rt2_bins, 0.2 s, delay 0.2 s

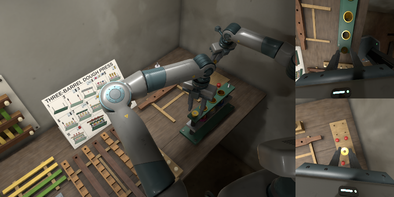R 855 -275 149, 35 1 -94, 3 -100 0, 31. L 507 8 209, 0 0 -100, -76 -65 0, 42. Base. Camera -39 345 997, 65 -14 -75, -28 -96 -6

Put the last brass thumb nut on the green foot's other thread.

0 84 136 140 129 127 162 214 128 128 128 128 128 128 172 128 128 128
